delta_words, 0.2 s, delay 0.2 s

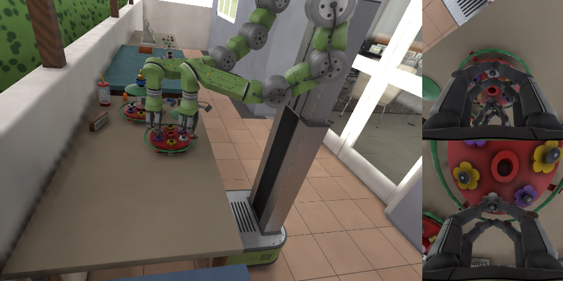R -181 535 888, 0 100 0, 1 0 -100, 12, tips 18 -14 147, 18 14 147, -18 7 145, -18 -6 144. L -31 501 840, 2 100 6, -33 7 -94, 0, tips 18 6 146, 18 -7 146, -18 -6 145, -18 7 146. Base. Camera 611, 7 54 84, 99 -13 0

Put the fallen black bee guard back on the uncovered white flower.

R up 11 open 9t500495500i500505500m500507500r500494501 L right 0t500498499i500503498m500502499r500495499 B500500500
